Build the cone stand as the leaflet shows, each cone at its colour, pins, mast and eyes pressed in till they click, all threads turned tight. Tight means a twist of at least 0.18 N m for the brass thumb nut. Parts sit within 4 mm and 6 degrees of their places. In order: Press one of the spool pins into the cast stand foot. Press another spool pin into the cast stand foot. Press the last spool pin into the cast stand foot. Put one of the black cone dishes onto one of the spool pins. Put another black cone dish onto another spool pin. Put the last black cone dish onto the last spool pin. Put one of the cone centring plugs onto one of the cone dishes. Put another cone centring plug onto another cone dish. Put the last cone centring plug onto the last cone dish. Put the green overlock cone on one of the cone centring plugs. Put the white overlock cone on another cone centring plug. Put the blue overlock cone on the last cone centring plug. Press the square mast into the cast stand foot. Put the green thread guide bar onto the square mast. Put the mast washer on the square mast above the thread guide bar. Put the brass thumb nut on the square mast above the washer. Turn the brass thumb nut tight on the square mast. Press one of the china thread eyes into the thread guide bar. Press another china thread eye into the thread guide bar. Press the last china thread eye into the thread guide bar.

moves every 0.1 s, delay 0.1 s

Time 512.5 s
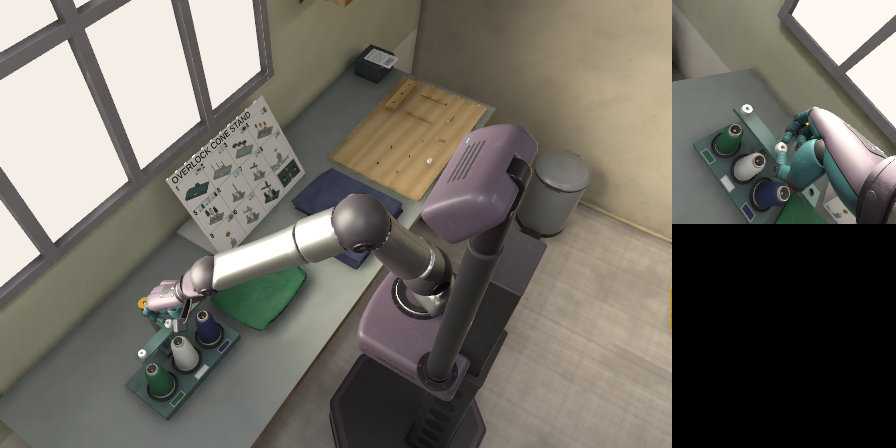C553 R407788394494600495402495519005t519532607i519559608m506545563r490543556l478542551e512691392

R502502500
hold
hold
R501503500
R502502501
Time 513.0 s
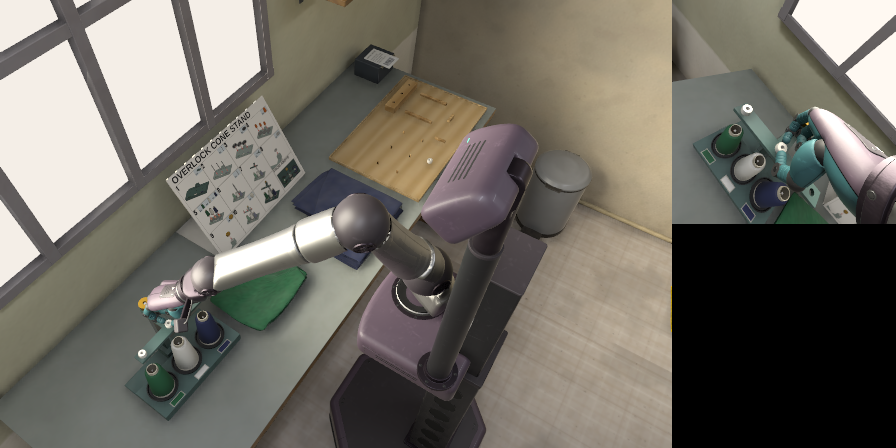C553 R407789394493600495402494519005t519532607i519559607m506545563r490543556l478542551e512691392

R501501501
hold
R502500500
R503499500
hold
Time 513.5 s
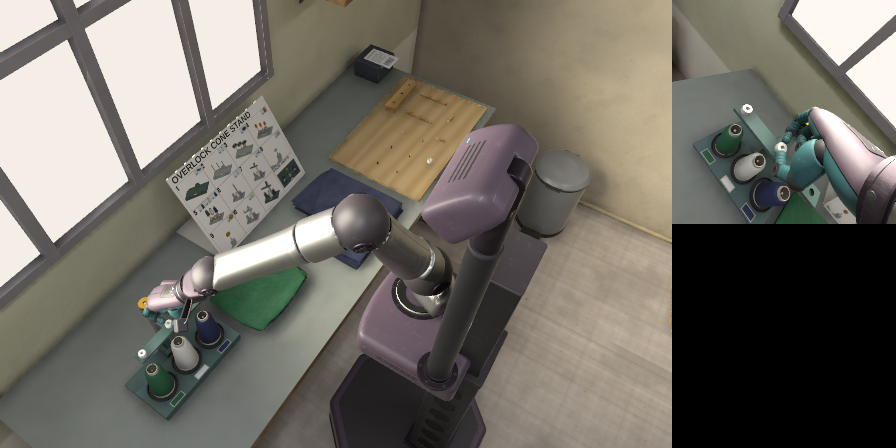C553 R407789394494600495402495519005t519532607i519559608m506545563r490543556l478542551e512691392

R501498500
R500497500
R500498500
R501500500t500509495
R502502501
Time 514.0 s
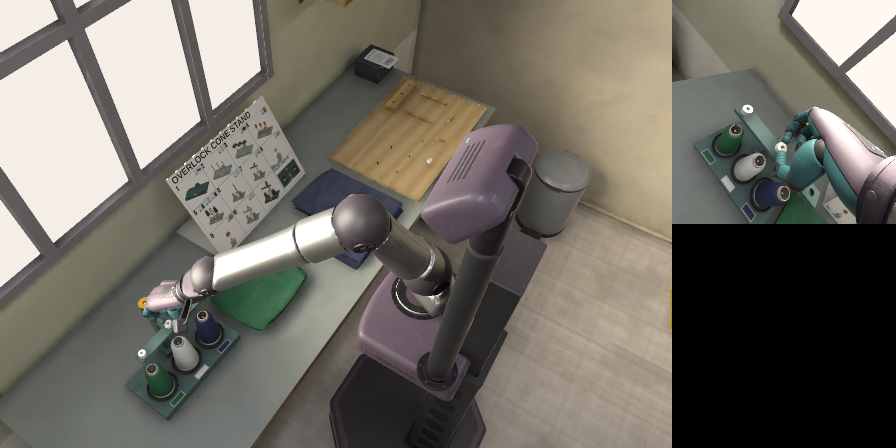C553 R407788394494600495402495519005t519532607i519559608m506545563r490543556l478542551e513691392

R502503501
hold
R501503499
R502502499
R502503499
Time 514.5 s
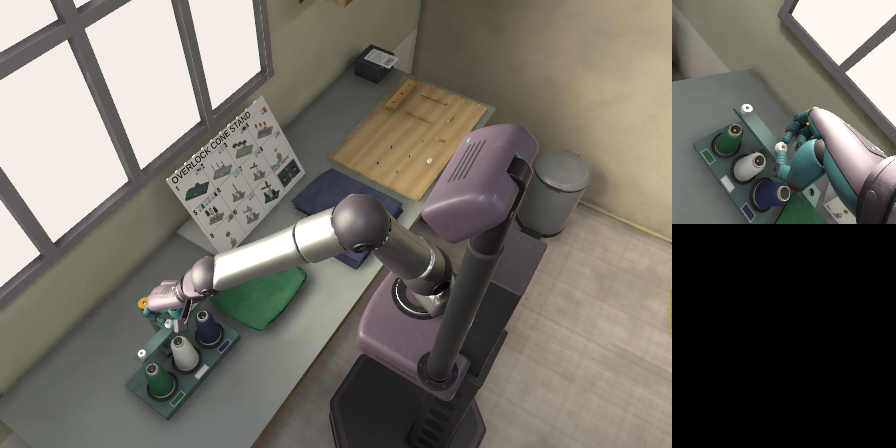C553 R407789394493600495402494519005t519532607i519560608m506545563r490543556l478542551e512691392

R502503500
hold
R502502500
R502502500500500500500
R502502500499500500500
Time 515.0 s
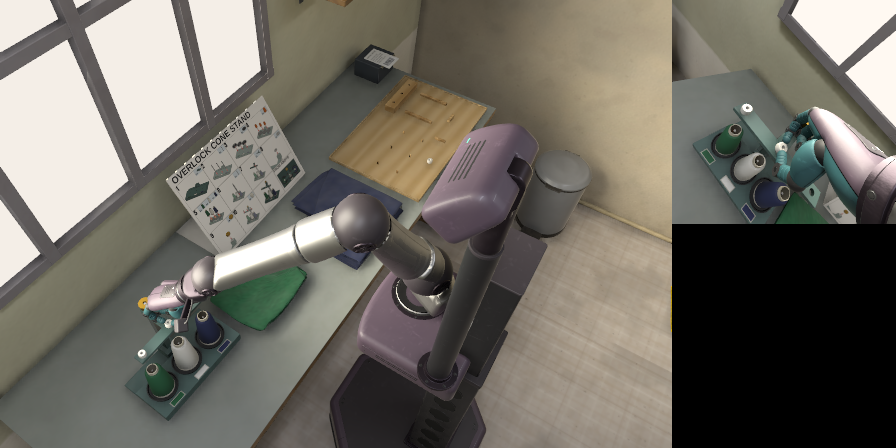C553 R407789394493600495402494519005t519532607i519560608m506545563r490543556l478542551e512691392

hold
R502503499
R502502498
R500501499
hold
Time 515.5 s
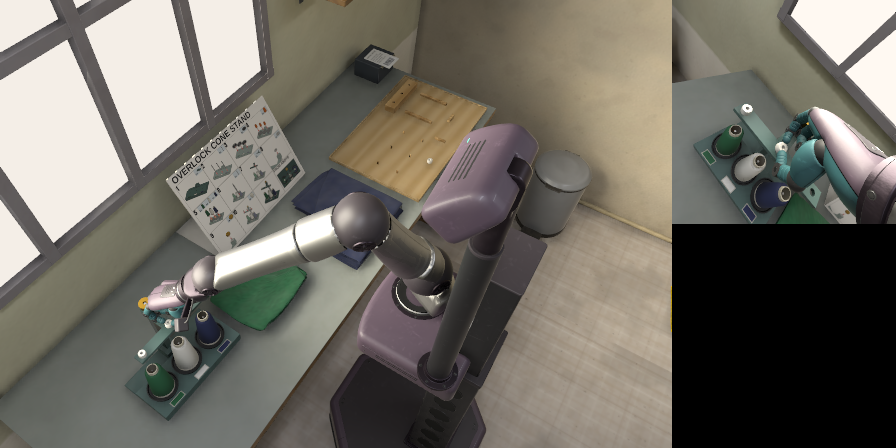C553 R407789394493600494402494520005t519532607i519560608m506545563r490543556l478542551e512691392

R501500500
R501499500
R501500500
R501501500
R502502501
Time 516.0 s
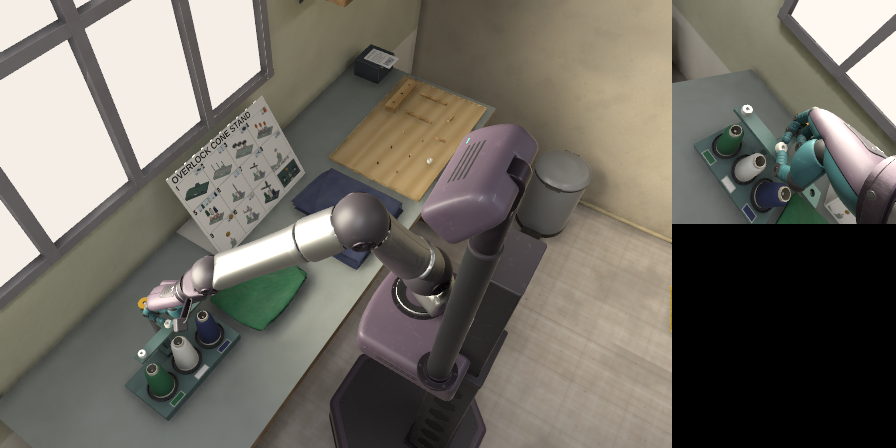C553 R407789394493600494402495519005t519532607i519560608m506545563r490543556l478542551e512691393

hold
R502503501
R501502501
R502501502
hold
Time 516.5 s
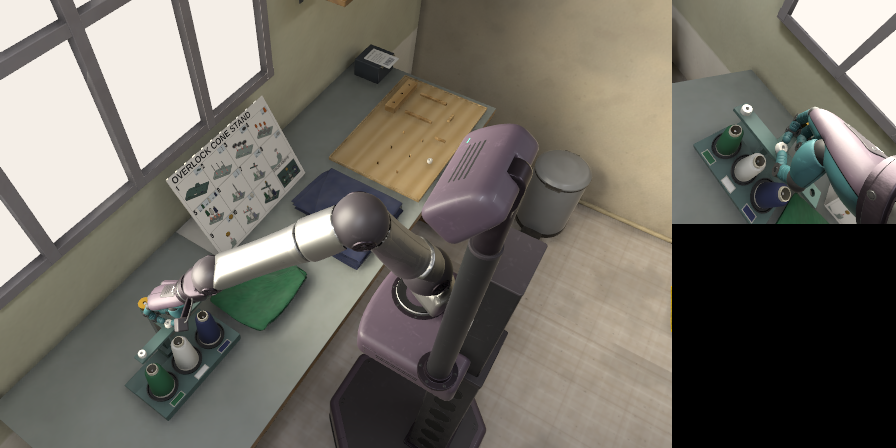C553 R407789394493600494402494519005t519532607i519560608m506545563r490543556l478542551e512691393

R503500502
R503499502
hold
R503498500
hold
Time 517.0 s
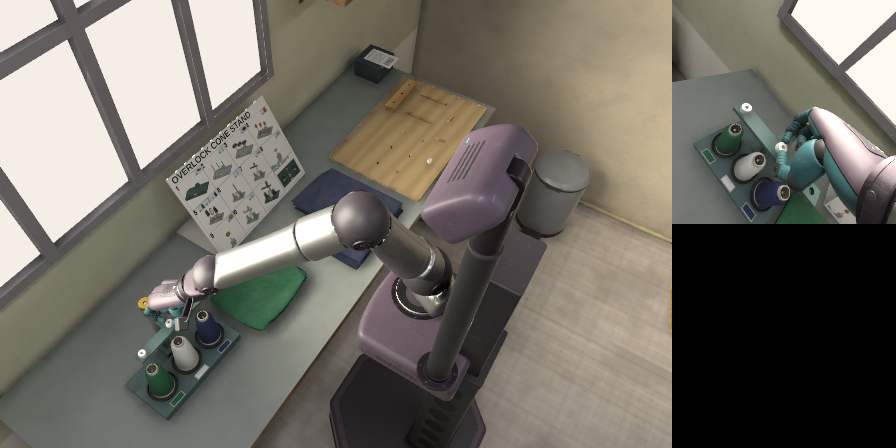C553 R407789395493600494402495519005t519532607i519560608m506545563r490543556l478542551e513690393

R502499500
R501501500
R501502501
R501503500
R502503501
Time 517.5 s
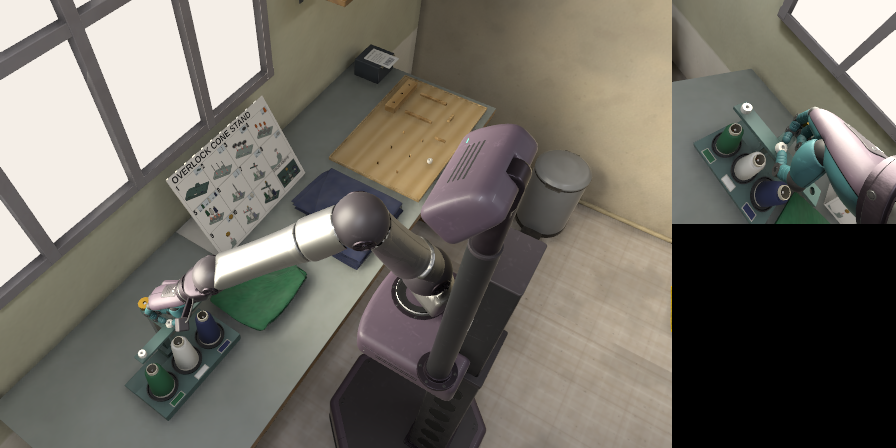C553 R407790394493600494402495519005t519532607i519560608m506545563r490543556l478542551e512690393

R502503500
R502503501
R502503501
Rt499507496
R502504501
